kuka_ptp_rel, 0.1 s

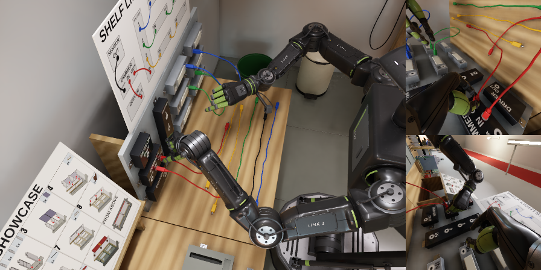R joints 89 46 -93 110 -23 -19 74, 582 -25 233, 82 35 -44, 5 74 67, 9, tips 14 30 124, 15 64 126, 6 44 74, -10 40 66, -21 39 59. L joints 72 23 -37 73 57 -84 -82, 673 173 185, 69 24 -68, 2 94 35, 0, tips 13 -36 125, 16 -57 126, 7 -45 62, -10 -43 56, -22 -42 51. Torso joints 347. Base. Camera 365 675 1066, 20 -56 -80, -96 -28 -5

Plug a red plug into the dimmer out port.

R: GRIP(8.7)
L: PTP_REL {A1 -0.08, A2 0.07, A3 0.01, A4 0.25, A5 0.00, A6 -0.06, A7 0.13}
L: GRIP(0.5)
